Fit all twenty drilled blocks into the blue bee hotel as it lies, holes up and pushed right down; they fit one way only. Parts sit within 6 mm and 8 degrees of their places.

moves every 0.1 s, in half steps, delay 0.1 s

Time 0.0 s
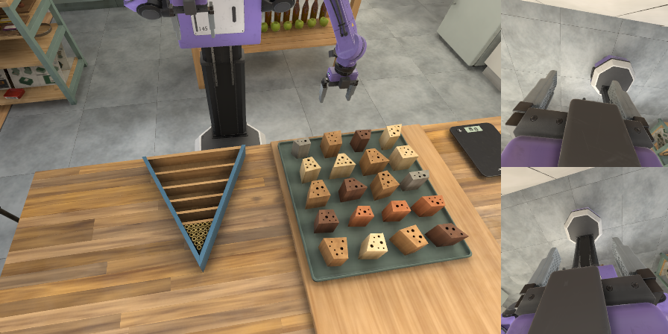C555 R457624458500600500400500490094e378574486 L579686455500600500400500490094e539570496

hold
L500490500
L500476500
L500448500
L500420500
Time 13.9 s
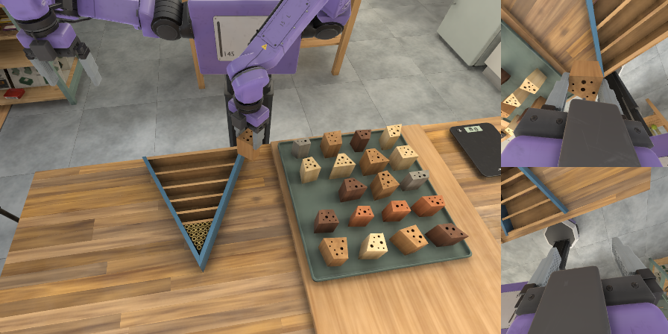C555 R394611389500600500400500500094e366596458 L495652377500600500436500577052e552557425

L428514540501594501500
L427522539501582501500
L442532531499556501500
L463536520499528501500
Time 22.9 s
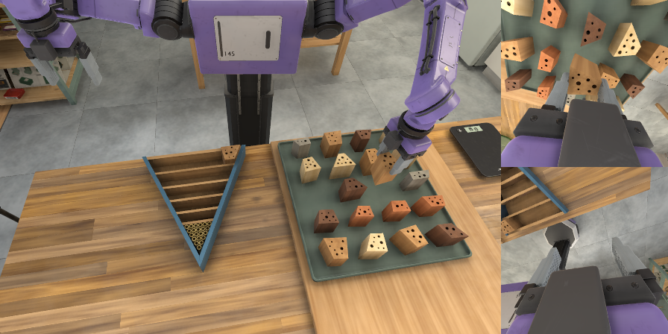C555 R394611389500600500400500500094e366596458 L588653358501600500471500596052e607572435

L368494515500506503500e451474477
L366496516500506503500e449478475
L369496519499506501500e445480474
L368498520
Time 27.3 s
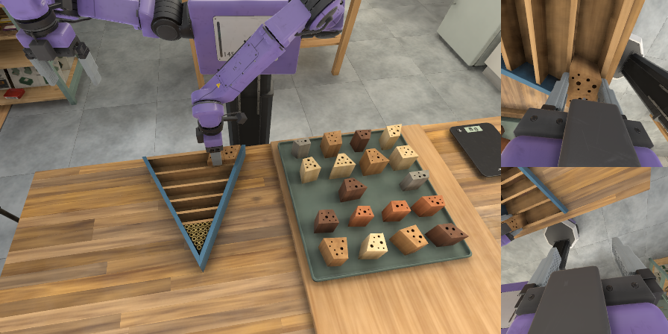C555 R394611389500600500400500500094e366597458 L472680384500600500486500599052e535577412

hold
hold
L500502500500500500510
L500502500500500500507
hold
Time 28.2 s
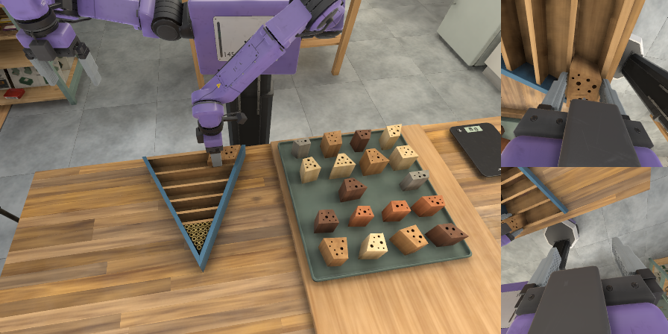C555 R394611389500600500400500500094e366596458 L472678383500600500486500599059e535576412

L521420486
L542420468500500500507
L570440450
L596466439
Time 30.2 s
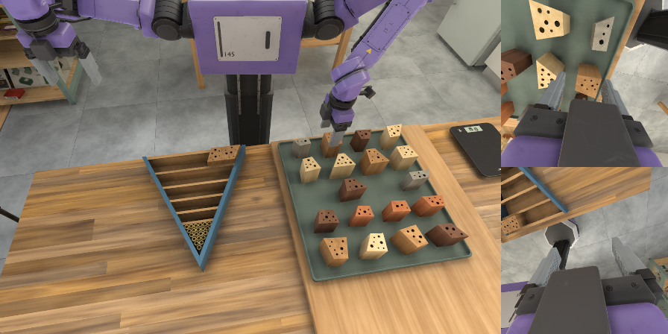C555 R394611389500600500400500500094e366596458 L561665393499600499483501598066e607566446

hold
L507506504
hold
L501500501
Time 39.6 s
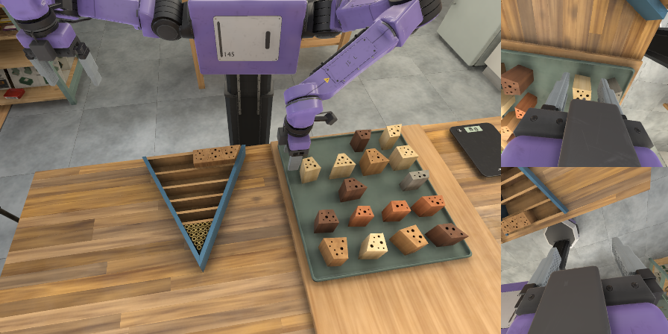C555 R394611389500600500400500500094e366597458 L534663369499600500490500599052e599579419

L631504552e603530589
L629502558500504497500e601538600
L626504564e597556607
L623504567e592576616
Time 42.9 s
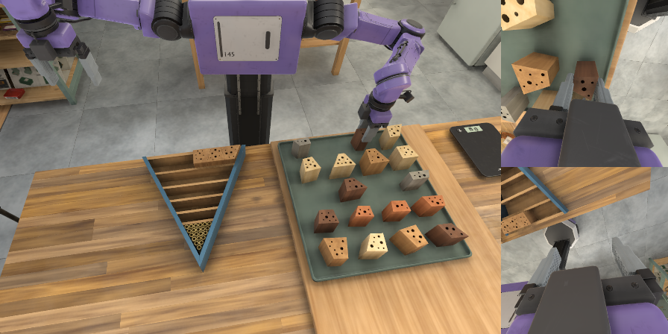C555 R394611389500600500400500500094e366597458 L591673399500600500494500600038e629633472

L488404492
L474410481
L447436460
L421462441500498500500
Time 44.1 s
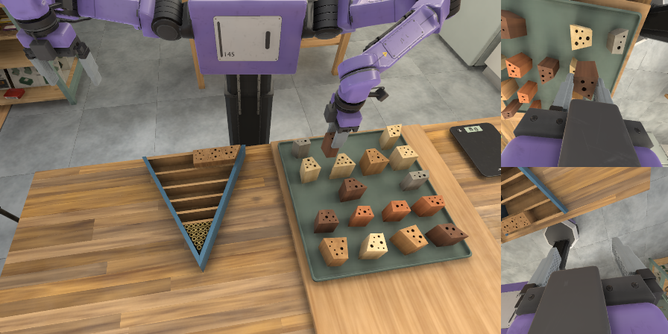C555 R394611389499600500400499500094e366597458 L552651373501600501491499600038e610582428

L378500443e401478418
L379500446499496501500e397486425
L377500450e395492434
L375500456e393498443
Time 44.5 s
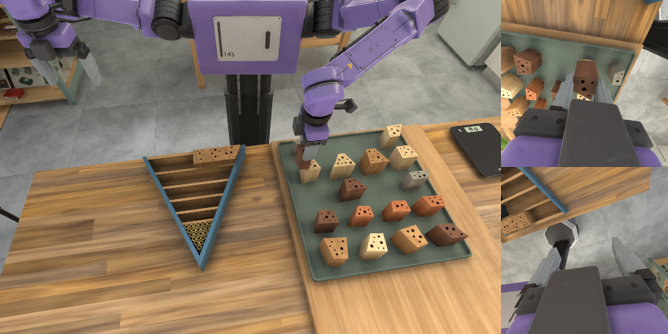C555 R394611389500600500400500500094e366597458 L531651364501600501489499599038e591579415

L374502463499498501500e390504448
L373502468497498500500e388508457
L370502476497496500500e387512464
L370504482
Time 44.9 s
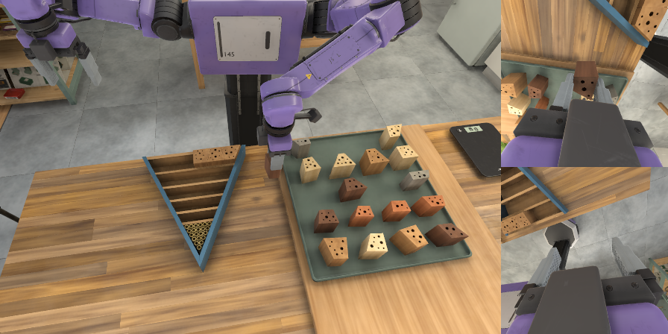C555 R394611389500600500400500500094e366597458 L509651357501600501488499599038e571580406

L369506489
L371508496499498501500
L381514500
L397522503e411538494
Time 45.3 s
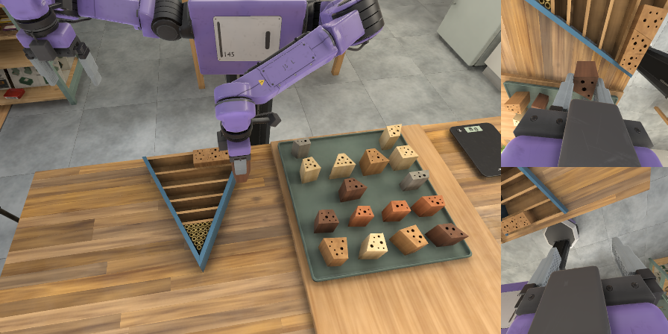C555 R394611389500600500400500500094e366597458 L489652356501600501487499599038e555582404

L428532502e439536496
L459536500
L486528498
L497514497
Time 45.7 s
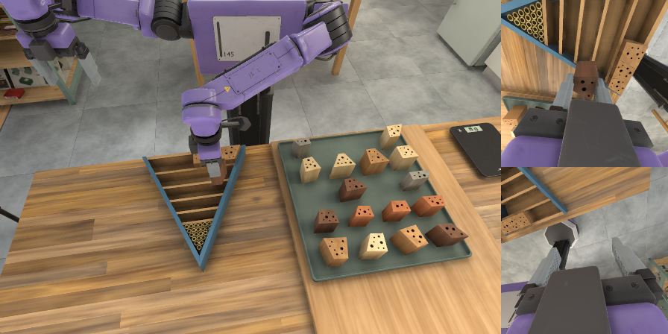C555 R393611389500600500400500500094e366597458 L474658356501600501486500599038e542589403

hold
hold
hold
L501506501
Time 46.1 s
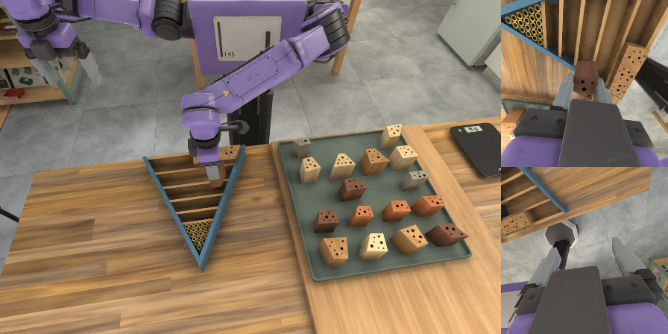C555 R394611389500600500400500500094e366597458 L474659356500600500486500599038e542589403

L504514501
L504524501499498501500
L503530500500498503500
L503534500
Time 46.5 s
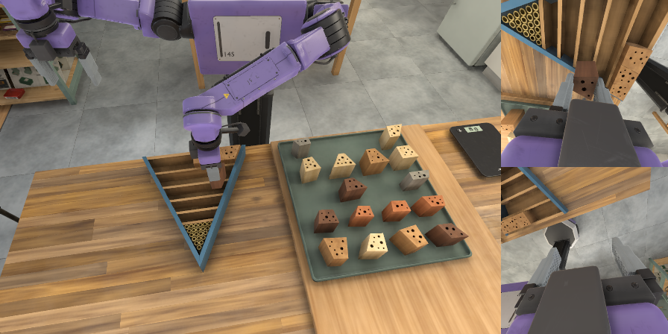C555 R394611389500600500400500500094e366597458 L474662356500600500485500599038e542590402

L501534501
L500530500
L500524500
L503526500
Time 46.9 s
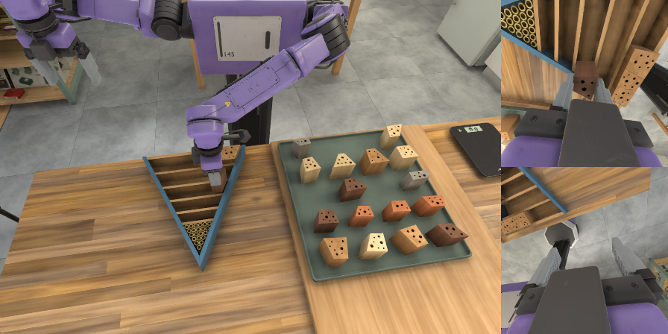C555 R394611389500600500400500500094e366597458 L474667356499600500485499599038e542592402

L506530503
L507534501
L506534500
L503534500e503520494
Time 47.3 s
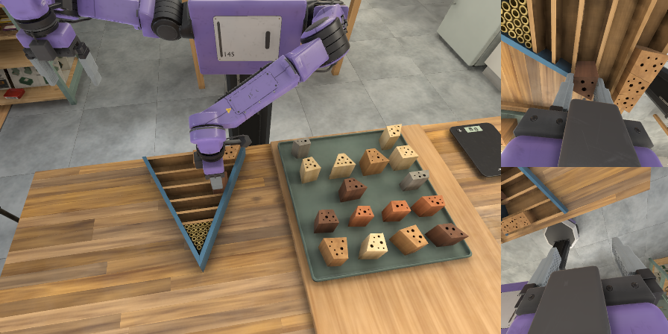C555 R394611389500600500400500500094e366597458 L475674356499600500485500599038e542594401

L501532501e503520494
L501528501
L501522501
L501516501
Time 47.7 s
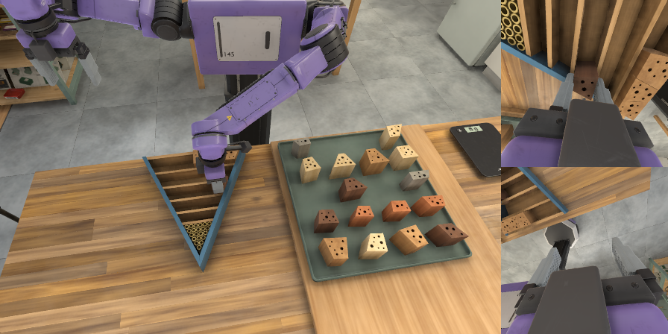C555 R394611389500600500400500500094e366597458 L475678356499600500485500599038e542597400

hold
hold
hold
L501500501500500500510
L501500501500500500507
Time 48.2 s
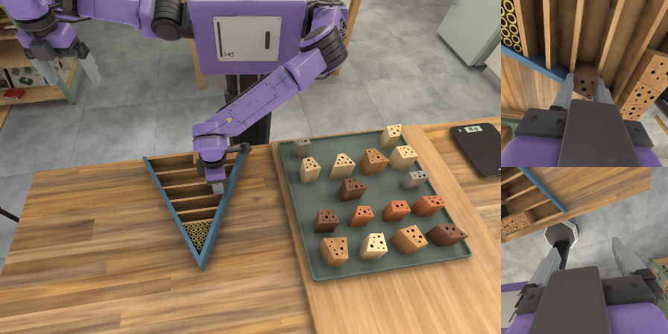C555 R394611389500600500400500500094e366597458 L475680356499600500485500599038e542598400

hold
hold
L500496500
L500480500
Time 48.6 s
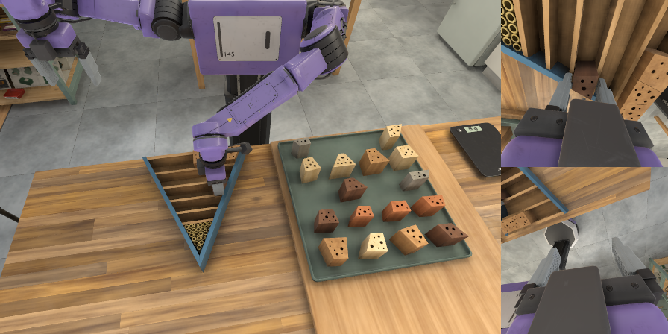C555 R394611389500600500400500500094e366597458 L475680356499600500485500599045e542598400

L503460500
L513434506
L529418516500498500494
L558428531e570436512
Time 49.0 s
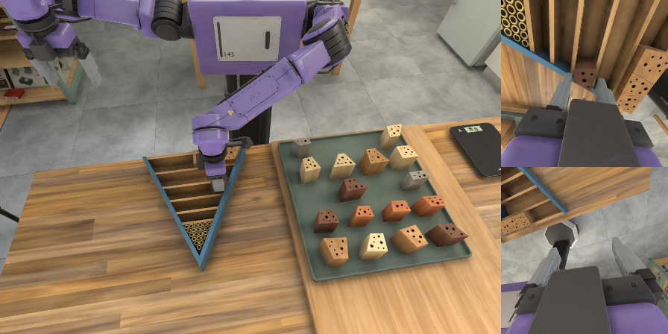C555 R394611389500600500400500500094e366597458 L477670357499600500485500599039e545591401

L584450547500496500500e596436517
L606472559501494499500e611442520
L616486563501494499500e615450529
L618494564501494499500e612458534
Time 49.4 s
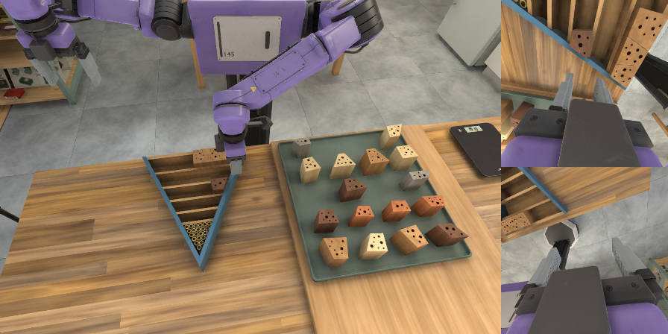C555 R394611389500600500400500500094e366596458 L493663366499600499482501598039e563581405

L616498565501494499500e611466542
L616498565501494499500e608474547
L616500565504494498500e609482553
L618504564504494498500e606488559
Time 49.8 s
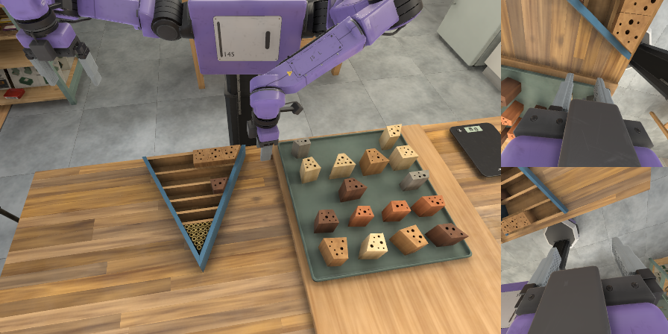C555 R394611389500600500400500500094e366597458 L513663377499600499478501598039e583575413

L618506564e606496564
L618510564501496499500e607508570
L610512563501496499500e601516573
L587518550e579522559
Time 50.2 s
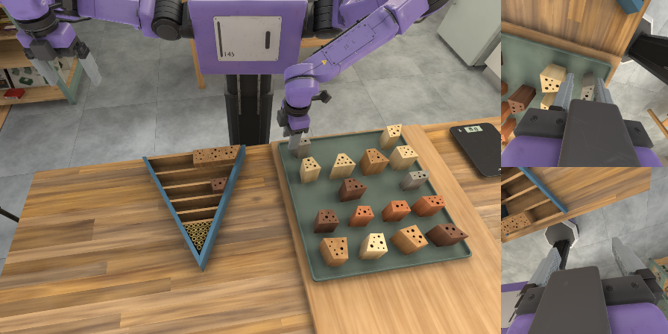C555 R394611389500600500400500500094e366597458 L534664388499600499476500597039e602576425

L560522535
L532520518
hold
hold
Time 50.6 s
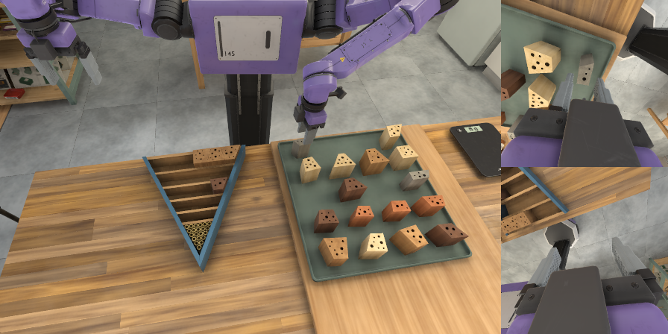C555 R394611389500600500400500500094e366597458 L541667392499600500475500597039e609579430

hold
hold
L501508501
L501518501
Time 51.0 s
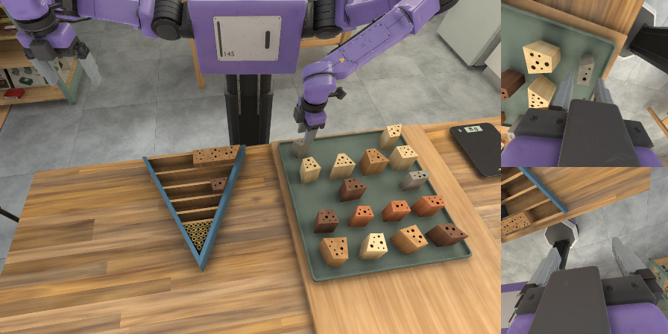C555 R394611389500600500400500500094e366597458 L541668392500600500475500597039e609579430

L501530501
L500534500
L500532500
L500524500
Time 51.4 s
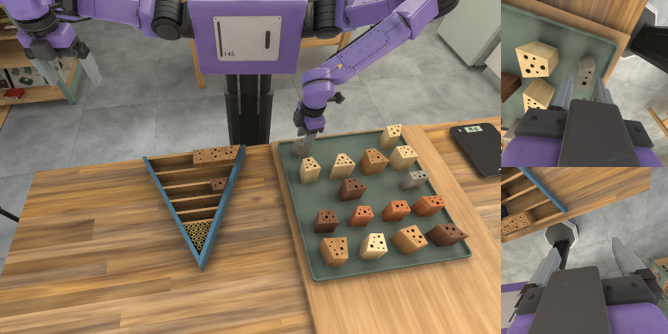C555 R394611389500600500400500500094e366596458 L541673392500600500475500597039e608580427

L501516501
L499510501
hold
L500502500500500500461
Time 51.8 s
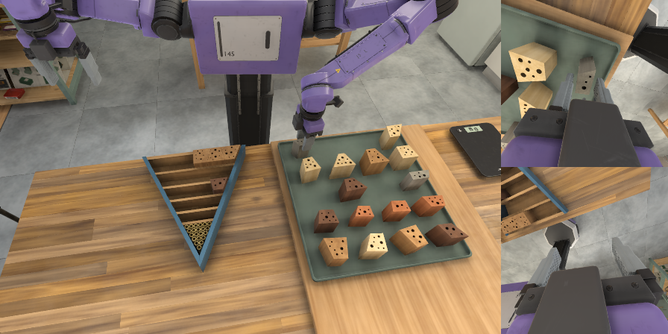C555 R394611389500600500400500500094e366596458 L541675392500600500475500597039e607581426

hold
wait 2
L500496500
L500480500
L500456500e508490521
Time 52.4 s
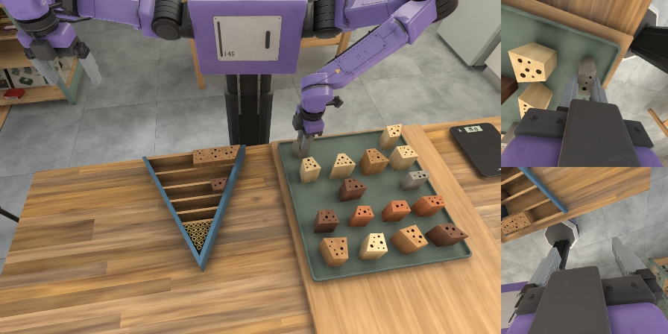C555 R394611389500600500400500500094e366597458 L541675392500600500475500597025e607581426

L500426500e511480532
L499404499e507474536
L488400486e491466524
L474410466500498500500e470464503
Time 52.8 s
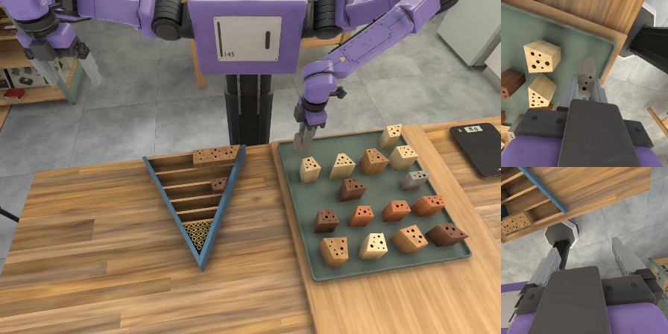C555 R394611389500600500400500500094e366597458 L541662392500600500475500597025e609577432

L453438433501494499500e442466466
L435464408500492500500e418474439
L423484392500490500500e406488422
L418492385499490501500e400500422
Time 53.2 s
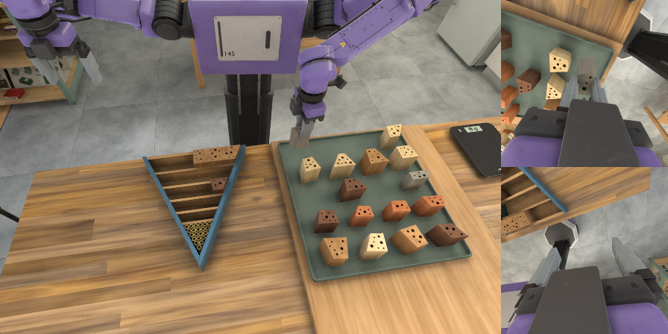C555 R394611390500600500400500500094e366597458 L533652381501600501472499596025e596572424

L418496385499488501500e397512425
L420500386497488500500e396522430
L420502386496488502500
L418504385496488502500
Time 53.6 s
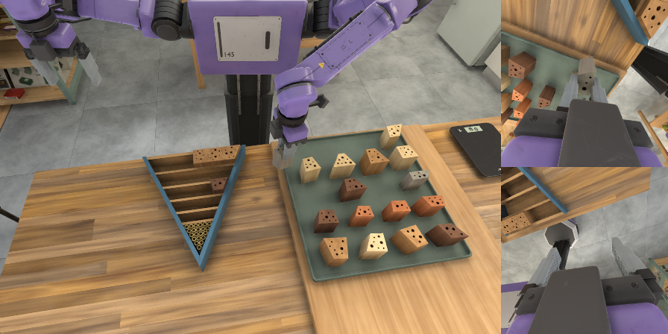C555 R394611389500600500400500500094e366596458 L519651360501600501465499594025e578575411

L420508383499490501500
L421510388497490500500
L435510405
L450508430
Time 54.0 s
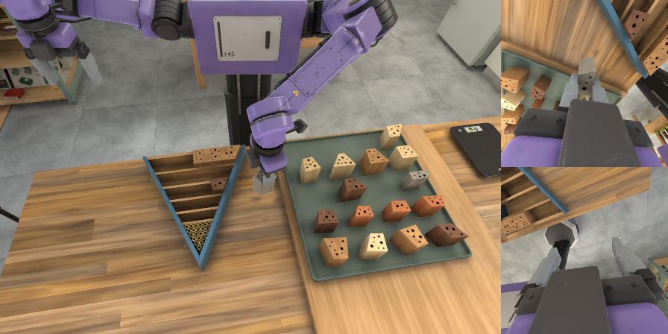C555 R394611389500600500400500500094e366597458 L505652341501600502459499591025e556585402

L474504460
hold
hold
L501500499
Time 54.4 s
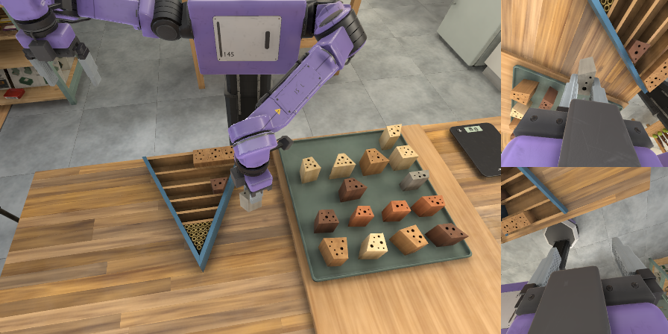C555 R394611389500600500400500500094e366597458 L500653334500600500459500591025e550590401

hold
hold
B500500499
B501500490
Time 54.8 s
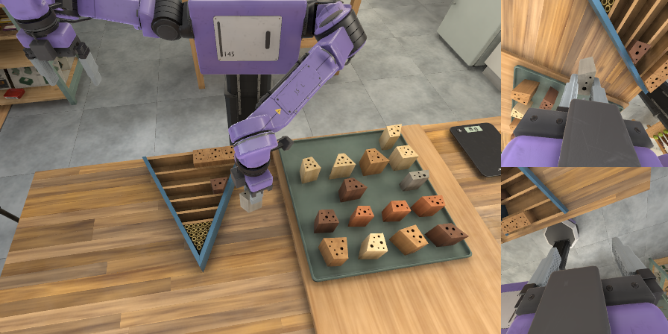C555 R394611389500600500400500500094e366597458 L500653334500600500459500591025e550590401

B503500474
R499500501 L499498501 B505500456
R494502503 B507500443
L492500500 B507500436
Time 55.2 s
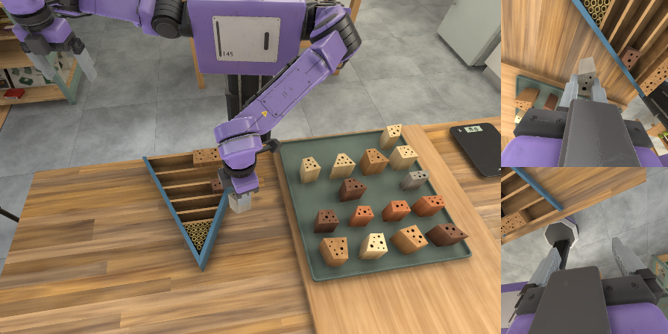C555 R386611398499600500400499510094e364597471 L487653333500600500467500594025e540590393

B507500436
R500498503 B507500443
L504498501 B506500455
B503500472
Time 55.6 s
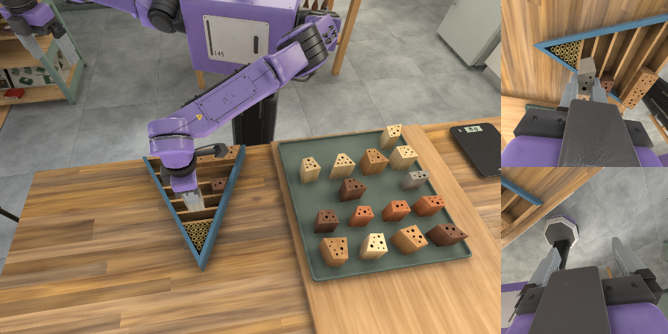C555 R370612417500600500404500527094e363597492 L458653334501600500485500599025e523590385

R506498497 L507500498501500501500
R506498497 L507498498
hold
hold
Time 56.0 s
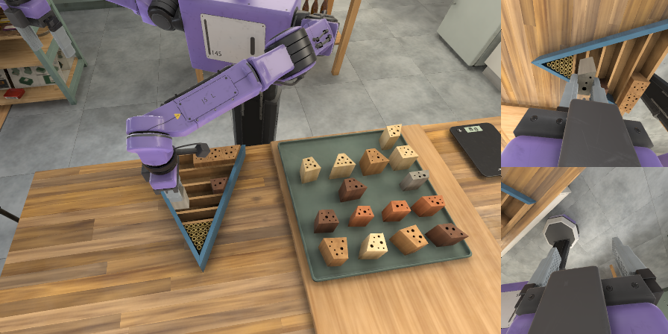C555 R369611420500600500405500530094e363597494 L454653335500600500488500599025e521590384

hold
R497502500
hold
hold
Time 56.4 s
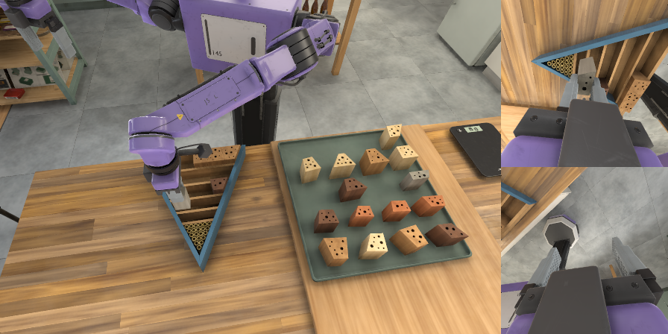C555 R369611420500600500405500530094e363597493 L454653335500600500488500599025e521590384

hold
L504506498
L504514496
L505522494500498500500
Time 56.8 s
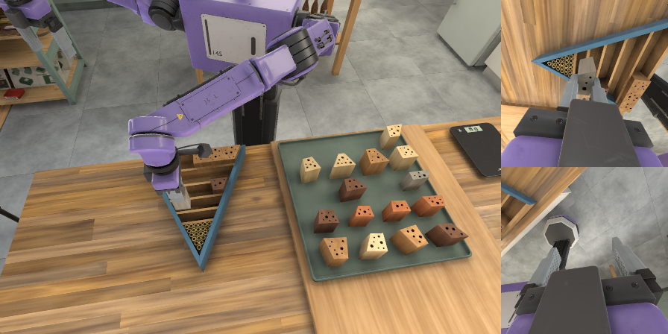C555 R369611420500600500405500530094e363597493 L454653335500600500488500599025e521590384

L507526493
L510530492500496500500
L510530492
L508532494499498501500
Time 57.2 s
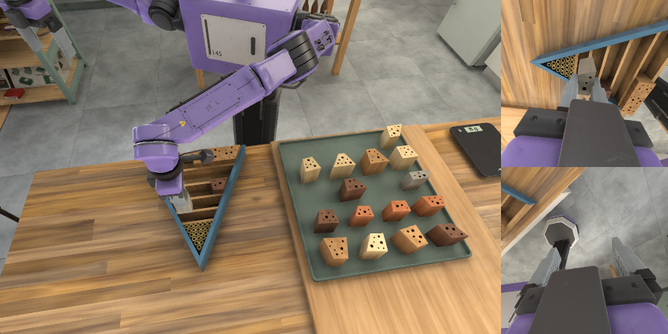C555 R369611420500600500405500530094e363597493 L455658333500600500486500599025e522592383

L505532494
L503536497
L501536499
L500532500
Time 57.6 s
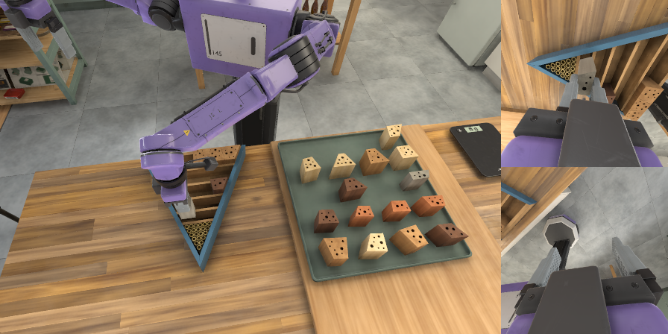C555 R369611420500600500405500530094e363597493 L456664333500600500486500599025e522594382

L500526500
L499526501
L497530500
L496536499
